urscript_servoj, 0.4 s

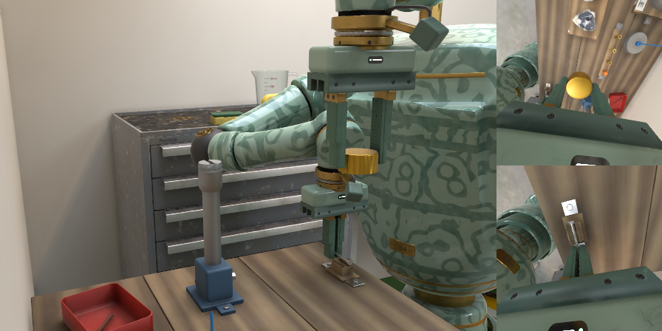R joints 80 17 -84 132 120 -131 -99, 311 -36 35, 0 -1 -100, 98 -21 0, 4. L joints 143 36 -111 98 156 -109 166, 499 177 271, 0 -1 -100, 97 -26 1, 44. Torso joints 224. Base. Camera 940 560 394, -58 -78 -23, -80 60 -1
servoj([1.3949, 0.3034, -1.4625, 2.2991, 2.0995, -2.2947, -1.7216]) # right
rq_move(246) # right
servoj([2.4921, 0.6311, -1.9393, 1.7115, 2.7254, -1.8965, 2.8948]) # left
rq_move(153) # left
set_torso([0.224])
set_base([0.000, 0.000, 0.0000])

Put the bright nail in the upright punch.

servoj([1.5828, 0.3429, -1.3716, 2.2690, 2.3114, -2.2712, -1.7782]) # right
rq_move(254) # right
servoj([2.4927, 0.6302, -1.9392, 1.7104, 2.7265, -1.8972, 2.8950]) # left
rq_move(176) # left
